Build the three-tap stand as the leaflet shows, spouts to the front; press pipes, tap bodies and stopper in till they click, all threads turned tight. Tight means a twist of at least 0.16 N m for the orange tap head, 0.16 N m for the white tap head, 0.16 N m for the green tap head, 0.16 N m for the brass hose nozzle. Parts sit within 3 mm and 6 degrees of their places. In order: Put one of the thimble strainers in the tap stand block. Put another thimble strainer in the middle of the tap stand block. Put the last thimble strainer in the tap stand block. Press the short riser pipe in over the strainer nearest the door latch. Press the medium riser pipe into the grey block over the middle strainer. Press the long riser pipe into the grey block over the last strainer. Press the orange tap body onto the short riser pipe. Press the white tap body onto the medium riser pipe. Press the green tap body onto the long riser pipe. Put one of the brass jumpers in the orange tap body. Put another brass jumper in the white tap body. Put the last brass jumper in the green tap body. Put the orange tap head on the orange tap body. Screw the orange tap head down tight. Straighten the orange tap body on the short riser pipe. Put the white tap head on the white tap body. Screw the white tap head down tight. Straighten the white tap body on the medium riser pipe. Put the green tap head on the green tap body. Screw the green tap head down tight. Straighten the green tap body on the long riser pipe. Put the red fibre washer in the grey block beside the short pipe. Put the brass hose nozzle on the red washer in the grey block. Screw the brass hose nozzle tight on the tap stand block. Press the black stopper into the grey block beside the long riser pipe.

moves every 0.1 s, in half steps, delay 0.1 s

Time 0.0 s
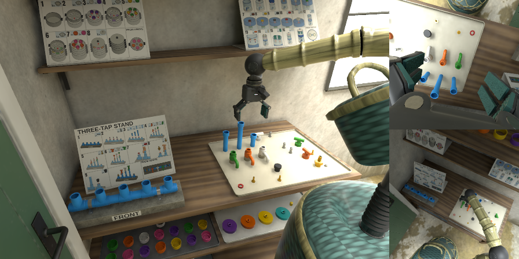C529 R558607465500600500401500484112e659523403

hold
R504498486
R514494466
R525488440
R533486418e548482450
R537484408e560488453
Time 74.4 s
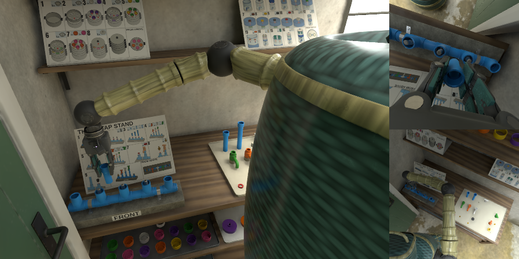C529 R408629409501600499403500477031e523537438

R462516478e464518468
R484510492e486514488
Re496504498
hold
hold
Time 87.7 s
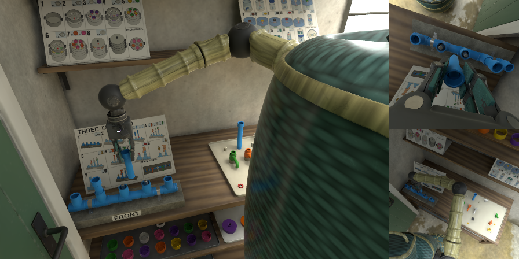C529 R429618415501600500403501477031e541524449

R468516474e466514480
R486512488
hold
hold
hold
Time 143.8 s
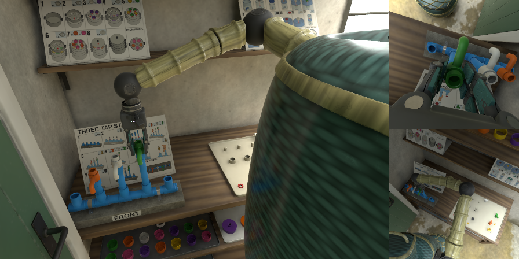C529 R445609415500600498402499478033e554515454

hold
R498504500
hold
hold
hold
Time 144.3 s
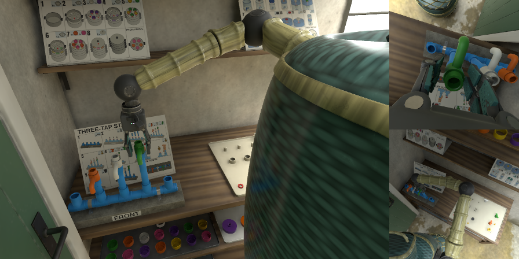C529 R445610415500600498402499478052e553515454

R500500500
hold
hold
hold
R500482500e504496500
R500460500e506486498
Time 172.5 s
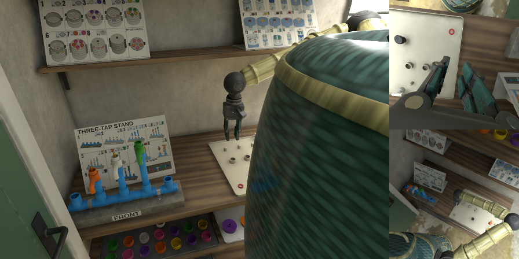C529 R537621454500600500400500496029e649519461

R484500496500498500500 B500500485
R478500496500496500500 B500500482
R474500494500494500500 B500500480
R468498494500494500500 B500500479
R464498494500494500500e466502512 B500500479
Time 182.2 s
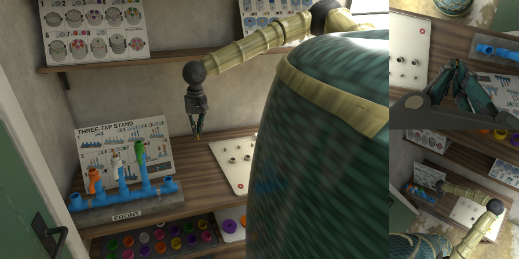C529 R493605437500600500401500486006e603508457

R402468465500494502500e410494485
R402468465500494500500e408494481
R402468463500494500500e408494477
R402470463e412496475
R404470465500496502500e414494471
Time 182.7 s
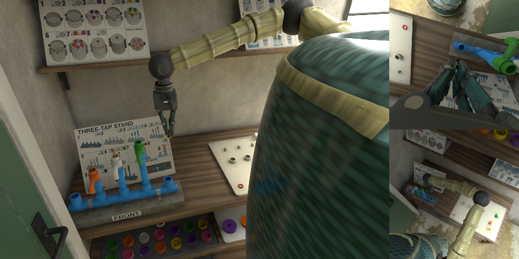C529 R466596427501600500402501481006e577507451

R410474467500494502500e418496469
R418478471e426504471
R438492477502496502500e444510479
R458504486
R480504494
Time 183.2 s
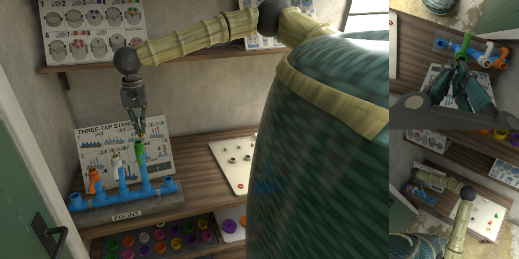C529 R445591419500600500403500477006e559508444

R496500498
hold
hold
hold
hold
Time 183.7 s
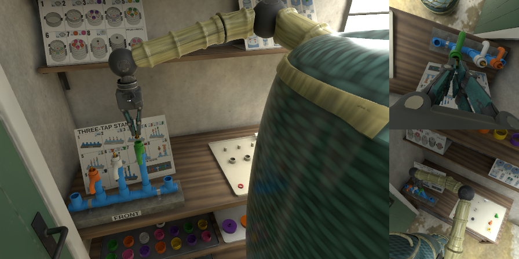C529 R444592419500600500403500477006e559508444

R500512498
R500522496502500500500
R500524498
R500522500
R500520500500500502500e500516506
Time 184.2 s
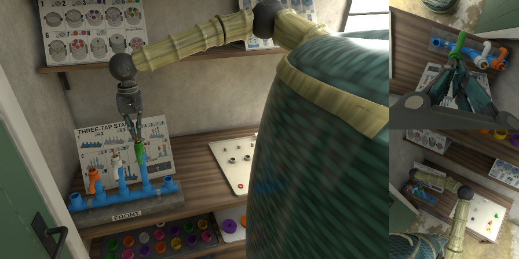C529 R443595418500600501403500477006e558508444

R500518498
R500510500
hold
hold
hold
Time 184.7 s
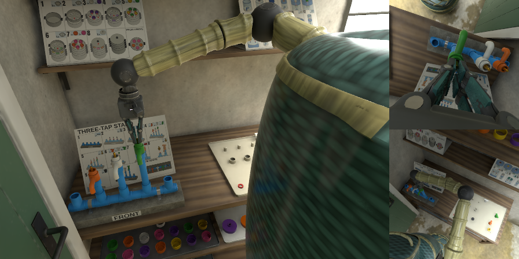C529 R443599418499600501403499477006e558511444

R500500500
hold
R500500498
hold
hold
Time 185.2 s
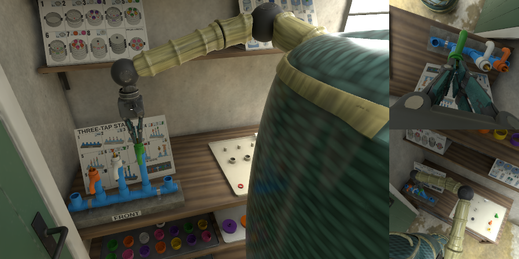C529 R444599418499600501403499477006e558511444

hold
R500500500500500500519
hold
R500500500
hold
hold
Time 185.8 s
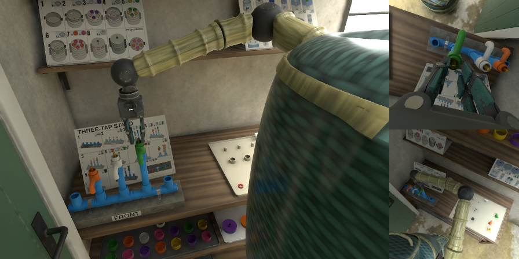C529 R444599418499600501403499477026e558511444

hold
R500482500
R504466500
R524464506e526482506
R548474514e548486516
R576492525e570490527
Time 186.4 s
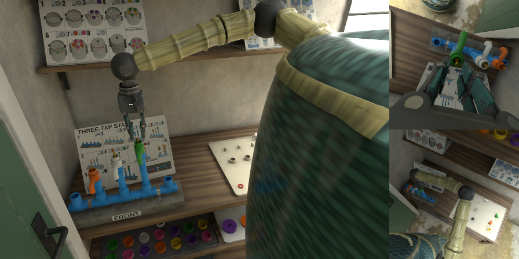C529 R445594419499600502403499477026e561507445

R594510531500500498514e586492531
R600522533e590498531
R598528533e592504529
R598532533e592510527
R600534533e592510523
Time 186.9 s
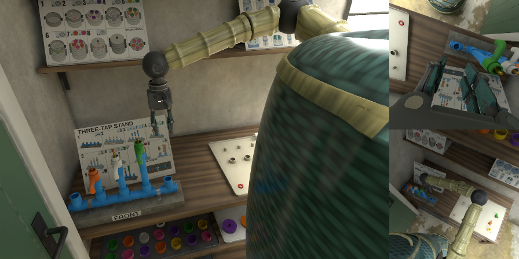C529 R469596427499600502403499477040e583506452

R598532533e594510519
R598532531e592510515
R596534531e592512511
R596534533e592512507
R598534531e594516505
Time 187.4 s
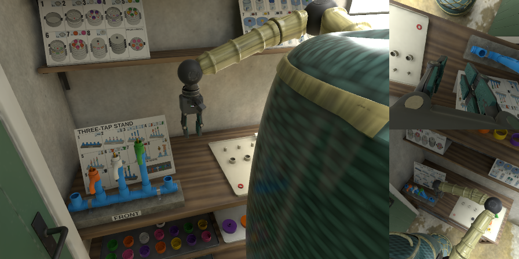C529 R496606436499600502403499477040e609509457

R598532533e596516501
R598532531e596518497
R596532531e594518493
R596532531e592520489
R598534533e592516483
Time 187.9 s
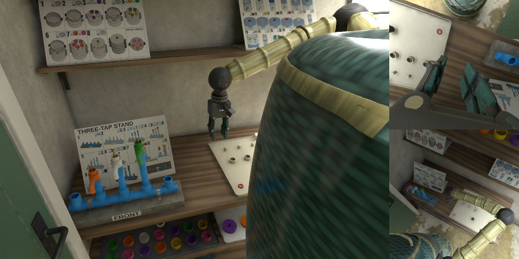C529 R526616446499600501403499477040e641515457

R598534533e592516479
R596532531e592522477
R596532531498500498500e590524475
R596532533e586522471
R596534533e584522467
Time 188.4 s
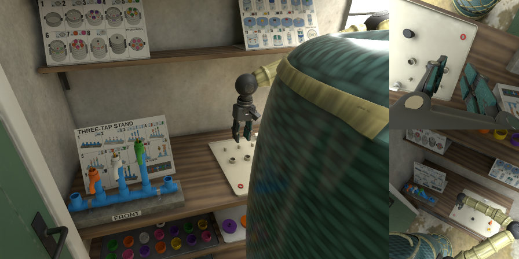C529 R553625455499600500403499477040e667521450

R598534531e584526463
R598532531e584524459
R598532531e578522457
R596532531e576526455
R596532531
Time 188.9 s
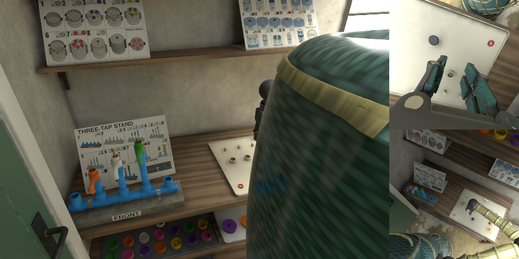C529 R577633463499600500403499476040e685527441

R596534531
R596534531e562526453
R596532531e560526451
R598532533e552524452
R596532533e550522452
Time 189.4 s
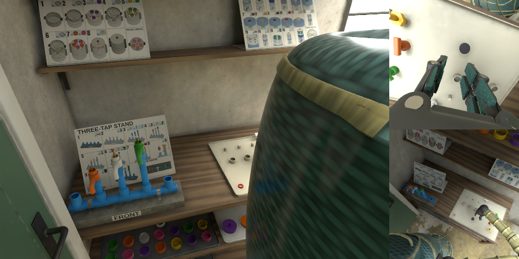C529 R603642472500600500403500477040e703534428

R596532531e542522456
R596532531e538520458
R596532531e536518460
R588532527500502498500e528516468
R576532525e520516476
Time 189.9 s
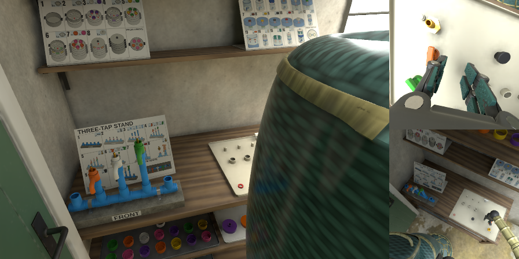C529 R633652482500600500403500477040e717540414

R554532519
R534526512
R514514504
R502504500
hold
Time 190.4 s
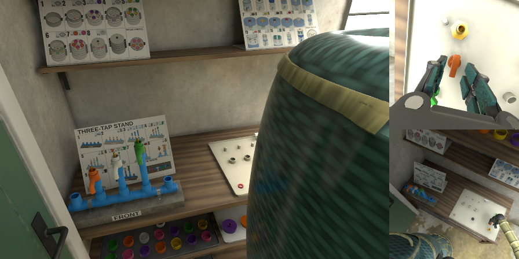C529 R643659486500600500403500477040e719542412

hold
hold
hold
R498496500
hold
R498498498
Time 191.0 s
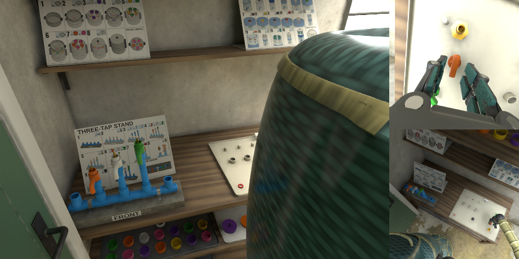C529 R643659486500600500403500477040e718542412

hold
hold
R498516500500494500500
R498532500500490502500
R500538500500492500500
R500532498
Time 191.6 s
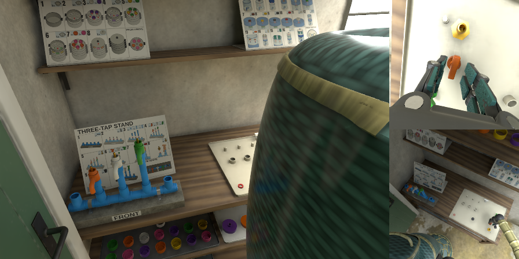C529 R643662486500600500404500474040e718543413

R498516498
hold
hold
R500500500500500500460
R500500500
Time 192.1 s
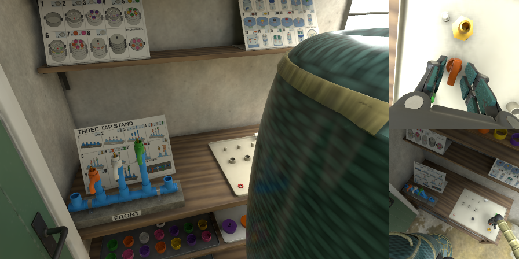C529 R643667485500600500404500472040e716544415

hold
hold
hold
hold
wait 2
R490476496
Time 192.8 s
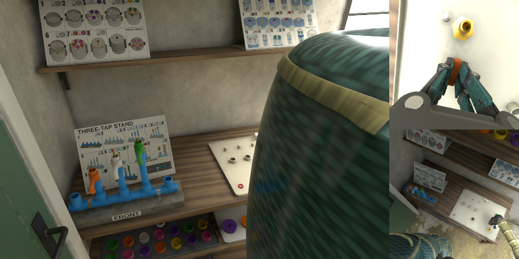C529 R643667485500600500404500472014e716544415

R478454494e510494486
R452444486
R424448475500502500500
R404456473
R398468471498502500500e460482546
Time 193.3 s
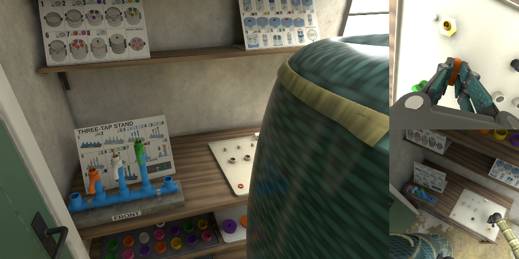C529 R634656482500600501404500473014e716541415

R398470469498502500500e460486546
R398472467e452482550
R398472469500502502500e448480550
R396470469500504502500e444482549
R398470469e440480549
